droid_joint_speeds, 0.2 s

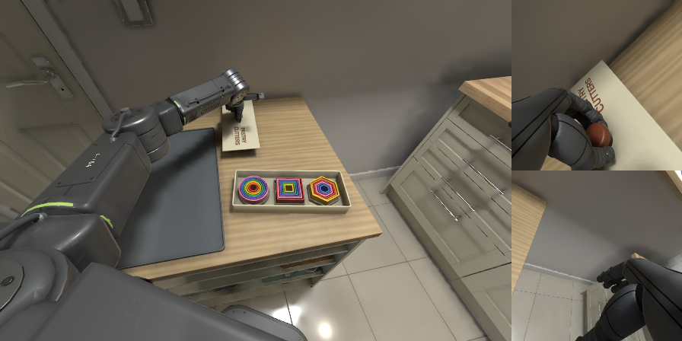R joints -6 124 23 118 -78 57 -136, 467 -294 321, 0 0 -100, 100 0 0, 81, tips 13 -10 103, 18 89 104, 3 90 105, -11 90 102, -24 88 86. L joints 76 30 -79 53 47 -63 58, 718 288 58, 0 0 -100, -89 -46 0, 19, tips 13 -22 104, 20 -53 106, 5 -53 105, -8 -34 51, -17 -34 45. Torso joints 704. Base. Head 18 51. Camera 127 23 529, 60 20 -77, 32 -95 0

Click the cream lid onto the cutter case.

[-0.01, 0.00, 0.00, -0.01, 0.00, 0.00, 0.00, 0.00, 0.000, 0.000, 0.000, 0.000, 0.000, 0.000, 0.000, 0.000, 0.000, 0.000, 0.000, 0.000, 0.000, 0.000, 0.000, -0.06, 0.36, 0.04, 0.87, 0.07, -0.03, -0.19, 0.95, 0.000, 0.000, 0.000, 0.000, 0.000, 0.000, 0.000, 0.000, 0.000, 0.000, 0.000, -0.007, 0.000, -0.001, -0.005, 0.000, 0.000, 0.000, 0.00, 0.00, 0.00]
